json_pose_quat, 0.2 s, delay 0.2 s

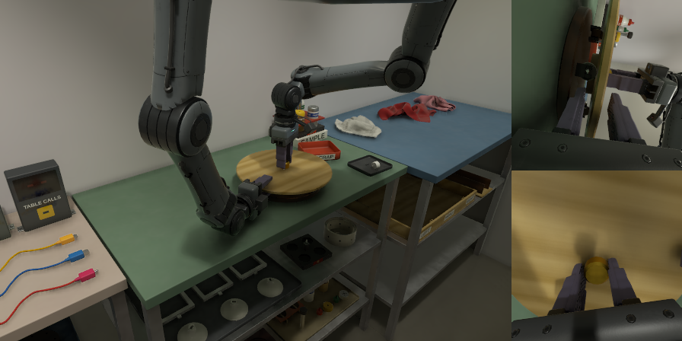R 363 -87 78, -1 -1 -100, -59 80 0, 33. L 290 10 52, 60 -80 -3, 2 -3 100, 34. Base. Camera -534 423 569, 81 -37 -45, -42 -91 1
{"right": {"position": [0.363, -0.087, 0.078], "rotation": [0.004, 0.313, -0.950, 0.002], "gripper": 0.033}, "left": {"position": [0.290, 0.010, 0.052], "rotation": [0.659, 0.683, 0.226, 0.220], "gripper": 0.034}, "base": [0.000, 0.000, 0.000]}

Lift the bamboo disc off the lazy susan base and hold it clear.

{"right": {"rotation": [0.002, 0.686, -0.728, -0.003], "gripper": 0.000}}
